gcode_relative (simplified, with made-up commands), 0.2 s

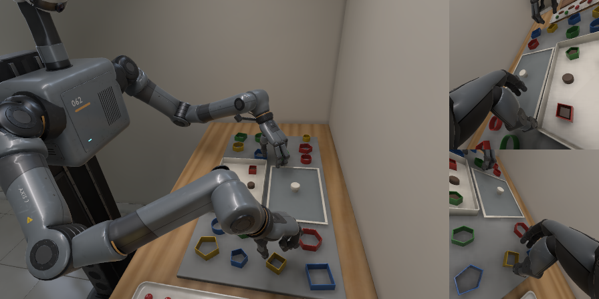R 660 -198 86, 1 -1 -100, 76 65 0, 47, tips 17 15 124, 26 79 125, 6 78 125, -13 40 66. L 624 188 76, 0 0 -100, -73 68 0, 64, tips 17 -6 124, 27 -87 125, 6 -87 125, -13 -40 66. Base. Camera 671 -593 606, -23 82 -53, 97 22 -9

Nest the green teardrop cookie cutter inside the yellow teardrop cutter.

T1 G91 G1 X0.0 Y0.0 Z0.0 A0.0 B0.0 C0.0 S46.8
T2 G91 G1 X15.9 Y44.0 Z0.8 A-0.2 B0.1 C7.1 S64.1
